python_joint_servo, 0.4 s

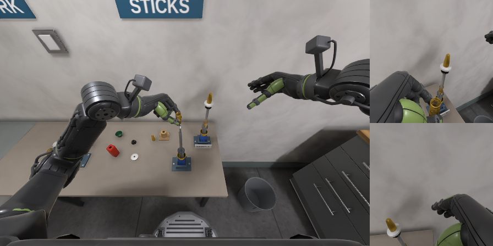R joints 91 79 -75 129 -108 56 -89, 461 -223 404, 23 63 -74, 94 -34 0, 96, tips 15 -12 123, 21 106 124, 4 106 125, -13 107 122, -28 104 102. L joints 46 31 -32 133 57 -87 72, 401 23 350, -11 -63 -77, -99 17 0, 5, tips 16 -34 125, 15 -62 126, 7 -44 66, -10 -42 59, -21 -40 54. Torso joints 467. Base. Head 0 49. Camera 101 -2 673, 66 0 -75, 0 -100 0
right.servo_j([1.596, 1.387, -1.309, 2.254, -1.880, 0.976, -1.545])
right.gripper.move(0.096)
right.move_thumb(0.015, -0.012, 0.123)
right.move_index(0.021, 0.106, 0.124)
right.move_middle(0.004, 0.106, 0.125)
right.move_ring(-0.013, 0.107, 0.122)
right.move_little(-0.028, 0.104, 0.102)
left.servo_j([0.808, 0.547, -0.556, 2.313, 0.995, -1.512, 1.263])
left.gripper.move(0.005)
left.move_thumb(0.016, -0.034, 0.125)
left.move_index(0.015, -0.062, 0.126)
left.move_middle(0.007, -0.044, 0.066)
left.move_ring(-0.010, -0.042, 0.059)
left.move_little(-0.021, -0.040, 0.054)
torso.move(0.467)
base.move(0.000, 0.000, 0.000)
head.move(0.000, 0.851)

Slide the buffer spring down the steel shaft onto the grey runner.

left.servo_j([0.766, 0.549, -0.577, 2.322, 0.954, -1.484, 1.255])
left.gripper.move(0.000)
left.move_thumb(0.016, -0.041, 0.123)
left.move_index(0.016, -0.055, 0.124)
left.move_ring(-0.011, -0.042, 0.059)
head.move(0.002, 0.850)
